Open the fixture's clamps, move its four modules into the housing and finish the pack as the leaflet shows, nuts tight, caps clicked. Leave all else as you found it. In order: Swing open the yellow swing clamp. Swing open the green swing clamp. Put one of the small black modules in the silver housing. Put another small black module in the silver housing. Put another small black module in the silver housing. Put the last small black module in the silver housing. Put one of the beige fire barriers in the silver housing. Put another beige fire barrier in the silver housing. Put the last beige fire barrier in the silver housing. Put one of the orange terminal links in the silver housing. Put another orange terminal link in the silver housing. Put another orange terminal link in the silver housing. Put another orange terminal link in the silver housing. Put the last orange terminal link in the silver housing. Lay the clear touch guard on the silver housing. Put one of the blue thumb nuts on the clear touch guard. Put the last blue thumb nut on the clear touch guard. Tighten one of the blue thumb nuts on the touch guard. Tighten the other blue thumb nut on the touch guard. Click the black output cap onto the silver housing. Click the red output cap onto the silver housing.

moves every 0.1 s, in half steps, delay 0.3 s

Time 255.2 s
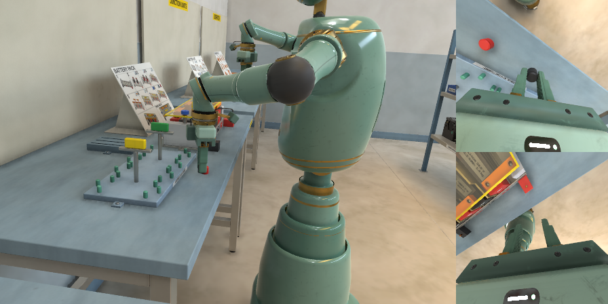C518 R523547660500600500547500588040e586506693 L487589488499600500519500402021e524524429

L508482614
L508482614
L510482614
L510482614
L510480614
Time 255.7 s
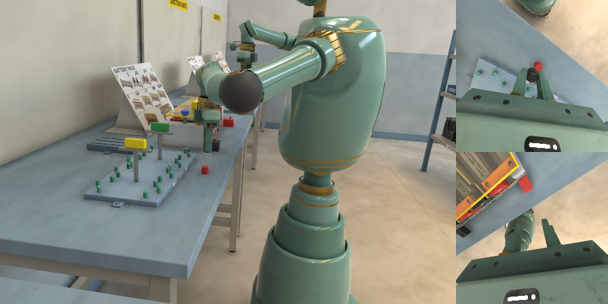C518 R523547660500600501547500588040e586506693 L489584520499600499519500402021e501530452

L509480612
L509482610
L508484604
L508486584
L506488560
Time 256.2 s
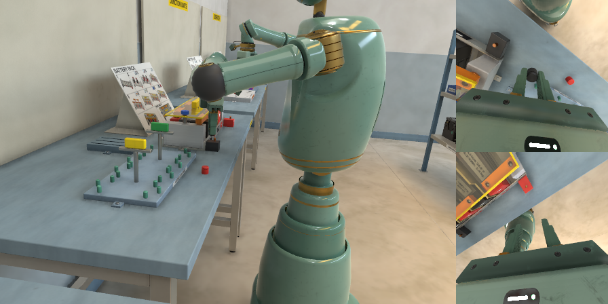C518 R523547660500600501547500588040e586506693 L491579551499600499519499402021e487527482

L503494530
hold
L500500500502500500500
hold
L500502500
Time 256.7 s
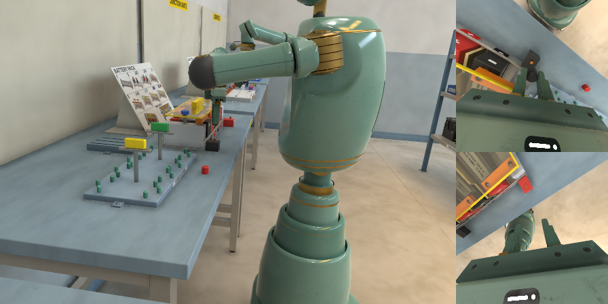C518 R523547660500600500547500588040e586506693 L493576568499600499519500402021e486525496

L500516500500500498500
L502532500
L502538500
L502536500500502500500
L502530500
